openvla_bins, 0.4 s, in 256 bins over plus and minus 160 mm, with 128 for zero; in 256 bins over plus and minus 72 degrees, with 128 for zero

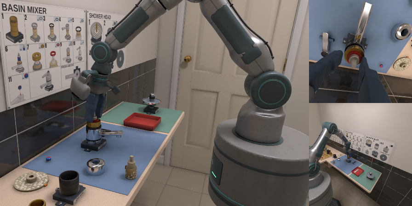R -241 56 945, -27 93 23, -29 15 -95, 46. Base. Camera 472, 7 -95 -30

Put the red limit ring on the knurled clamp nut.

128 124 124 128 128 128 130 128 128 128
